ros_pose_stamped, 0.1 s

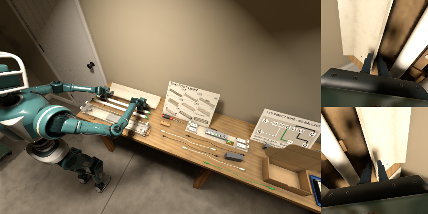R 627 -441 34, 60 -14 -79, 80 1 60, 18. L 623 -36 33, 60 14 -79, -80 -1 -60, 18. Base. Camera -146 -892 1050, 61 24 -76, 39 -92 1
right_pose: {position: {x: 0.6267, y: -0.4413, z: 0.0339}, orientation: {x: 0.681, y: 0.657, z: 0.176, w: 0.271}}
right_gripper: {position: 0.0177}
left_pose: {position: {x: 0.6231, y: -0.0358, z: 0.0326}, orientation: {x: -0.687, y: 0.651, z: -0.176, w: 0.271}}
left_gripper: {position: 0.0176}
base: {forward: 0.0000, left: 0.0000, turn_left: 0.000}

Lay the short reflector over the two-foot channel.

right_pose: {position: {x: 0.6267, y: -0.4415, z: 0.0333}, orientation: {x: 0.681, y: 0.657, z: 0.176, w: 0.272}}
left_pose: {position: {x: 0.6242, y: -0.0363, z: 0.0317}, orientation: {x: -0.687, y: 0.651, z: -0.177, w: 0.271}}
base: {forward: -0.0001, left: 0.0000, turn_left: 0.000}
